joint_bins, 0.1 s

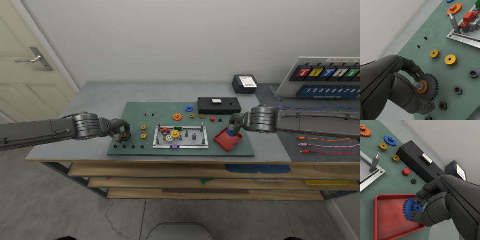R joints 103 61 -122 126 43 -59 84, 484 -223 89, 0 1 -100, 100 -2 0, 14, tips 12 26 104, 20 52 105, 5 54 106, -8 34 51, -18 34 46. L joints 99 68 -123 123 42 -46 67, 476 247 61, 0 0 -100, -98 18 0, 51, tips 12 -8 104, 20 -71 105, 6 -72 105, -9 -36 47, -18 -35 43. Torso joints 739. Base. Head 0 49. Camera 132 0 557, 66 0 -75, 0 -100 0

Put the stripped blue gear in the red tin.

128 128 128 128 128 128 128 1 128 128 128 128 128 128 128 128 128 128 128 128 128 128 128 128 128 128 128 128 128 128 116 128 128 128 128 128 128 128 128 128 128 128 128 128 128 128 128 128 128 128 128 128
